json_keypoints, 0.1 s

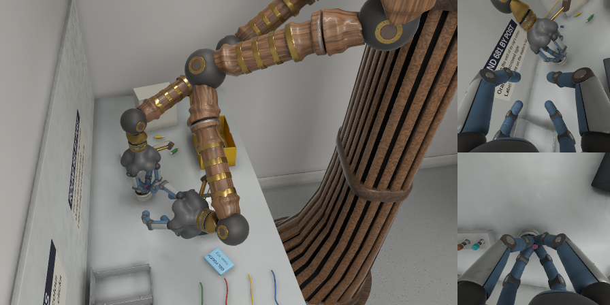R 700 93 56, -5 0 -100, 29 96 -1, 9, tips 0 -12 179, 15 0 179, 0 16 179, -13 0 179. L 610 309 199, 73 -57 -37, -63 -78 -4, 79, tips 0 50 179, 50 0 179, 0 -49 179, -50 0 179. Base. Camera 448 1104 1100, -3 -76 -65, -100 -1 5
{"right": {"points": [705.6, 92.4, 175.8, 695.5, 79.0, 56.1, 703.9, 106.4, 55.7], "thumb": [0.0, -12.2, 178.7], "index": [15.2, 0.0, 179.0], "middle": [0.0, 16.1, 178.5], "ring": [-12.8, 0.0, 178.6]}, "left": {"points": [521.5, 377.1, 242.9, 578.4, 269.9, 196.6, 640.6, 347.4, 200.4], "thumb": [0.0, 49.7, 178.6], "index": [49.6, -0.2, 178.9], "middle": [0.0, -49.3, 178.6], "ring": [-49.9, -0.1, 179.2]}, "base": [0.0, 0.0, 0.000]}

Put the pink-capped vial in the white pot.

{"right": {"points": [705.4, 92.1, 177.5, 694.9, 77.5, 57.8, 704.1, 107.4, 57.4], "thumb": [0.0, -14.2, 178.7], "index": [17.2, 0.0, 179.0], "middle": [0.0, 18.1, 178.5], "ring": [-14.8, 0.0, 178.6]}, "left": {"points": [521.4, 376.9, 243.0, 578.1, 269.4, 196.7, 640.7, 347.4, 200.6], "index": [50.3, -0.2, 178.9], "middle": [0.0, -49.4, 178.5], "ring": [-50.6, -0.1, 179.1]}, "base": [0.1, 0.0, 0.000]}
